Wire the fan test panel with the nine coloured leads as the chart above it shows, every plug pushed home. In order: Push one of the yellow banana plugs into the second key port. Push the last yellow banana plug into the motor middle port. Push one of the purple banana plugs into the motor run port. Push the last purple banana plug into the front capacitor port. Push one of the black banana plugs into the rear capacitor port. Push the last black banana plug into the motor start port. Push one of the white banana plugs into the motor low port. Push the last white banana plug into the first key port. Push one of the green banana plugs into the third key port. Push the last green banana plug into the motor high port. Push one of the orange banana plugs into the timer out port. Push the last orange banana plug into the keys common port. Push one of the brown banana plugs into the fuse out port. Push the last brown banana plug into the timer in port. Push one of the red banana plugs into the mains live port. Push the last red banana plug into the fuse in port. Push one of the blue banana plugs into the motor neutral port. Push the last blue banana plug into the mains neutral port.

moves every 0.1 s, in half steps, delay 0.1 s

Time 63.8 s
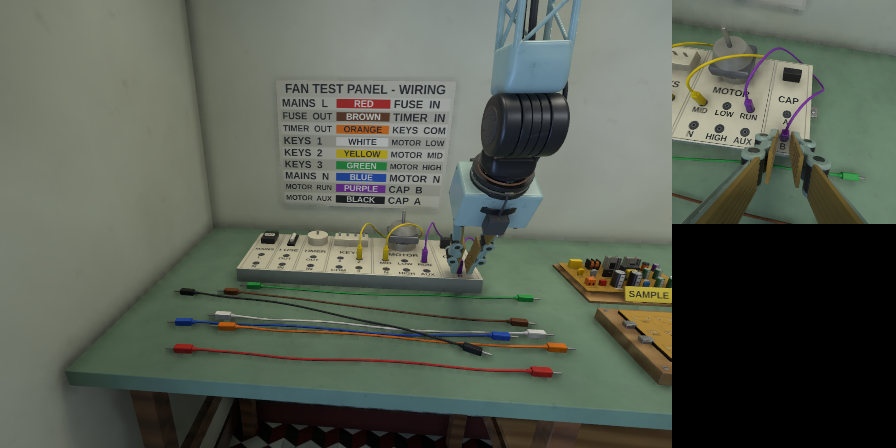C521 R565587421504587550600500492020e562397379

R496430460498502501500
R494412450496508502500
R490406446493516503500
R467418453489522505500
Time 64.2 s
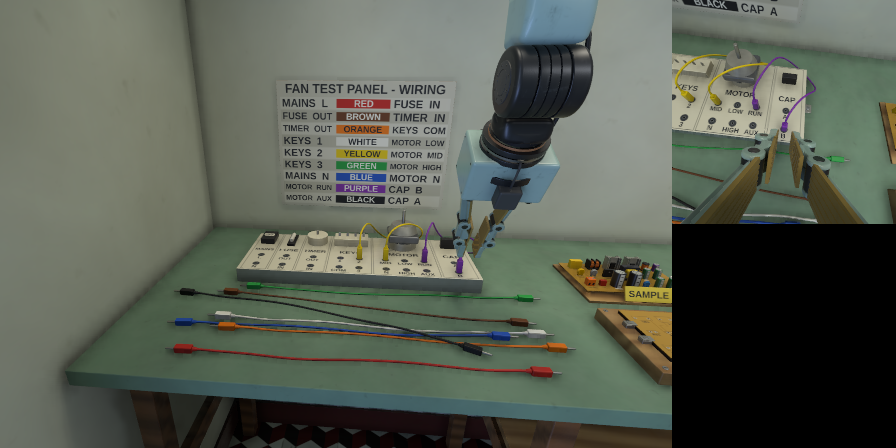C521 R565572412505587549599501489020e562383369

R431442466486522508500
R401472484484522513500
R390498497481524517500
R390510504480526519500
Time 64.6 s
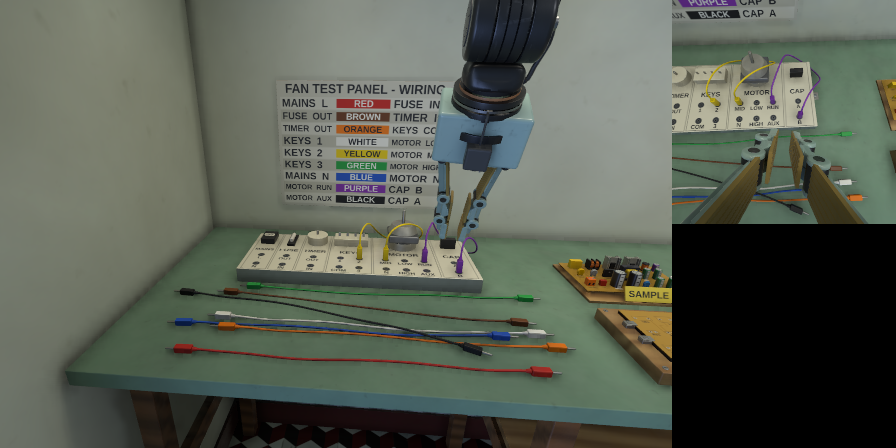C521 R550562406506591540596506473020e553369353

R394514506480524524500
R403512507481524526500
R412510507481526528500
R413506511481526528500
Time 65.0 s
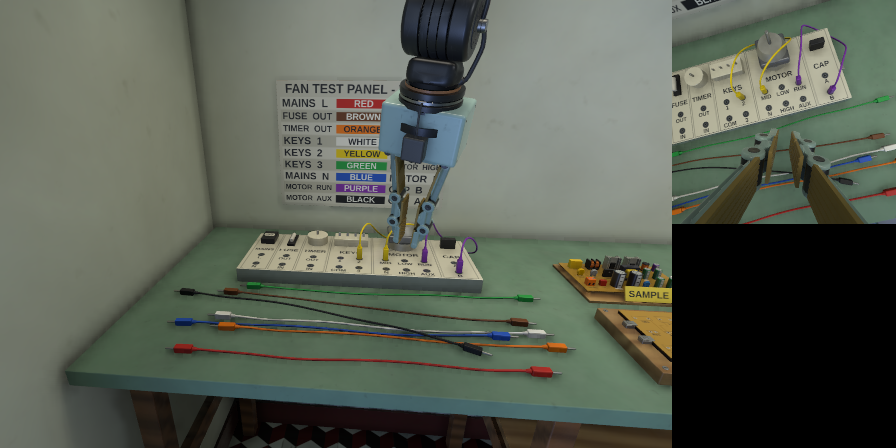C521 R530565406499596527588514454020e544370352

R416504512482524529500
R417500514482524529500
R419500515482524529500
R423502514483522531500
